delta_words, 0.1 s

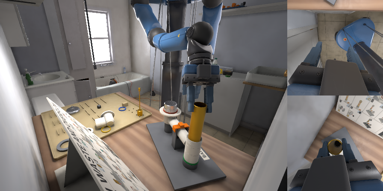R 158 186 342, -6 86 -50, -99 0 11, 37. L 262 298 710, -6 99 -10, -54 5 84, 70. Base. Camera 1268, 0 39 92, 100 1 0

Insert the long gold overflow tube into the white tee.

R right 1 down 9 close 37 L right 0 B500500500
